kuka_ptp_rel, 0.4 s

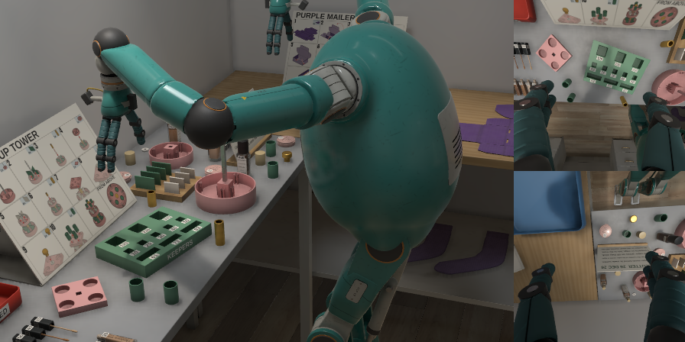R joints 91 100 -52 123 116 -101 -40, 334 -332 311, 0 -1 -100, 0 100 -1, 126, tips 0 -75 146, 12 74 147, -12 74 147. L joints 62 89 -27 99 -82 109 -62, 421 430 272, 0 0 -100, 0 -100 0, 126, tips 0 74 146, 12 -73 147, -12 -73 147. Torso joints 468. Base. Camera -413 1702 914, 35 -84 -42, -93 -37 -4

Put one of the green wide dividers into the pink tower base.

R: PTP_REL {A1 0.35, A2 0.20, A3 0.27, A4 0.14, A5 0.25, A6 -0.19, A7 0.15}
L: PTP_REL {A1 14.86, A2 -7.74, A3 -17.44, A4 -1.15, A5 2.61, A6 -3.68, A7 8.83}
L: GRIP(96.4)
L: SET_thumb({thumb_x 0.0, thumb_y -11.2, thumb_z 0.4})
L: SET_index({index_x 0.0, index_y 15.5, index_z 0.4})
L: SET_middle({middle_x 0.0, middle_y 15.5, middle_z 0.4})
SET_torso({t1 -1.2})
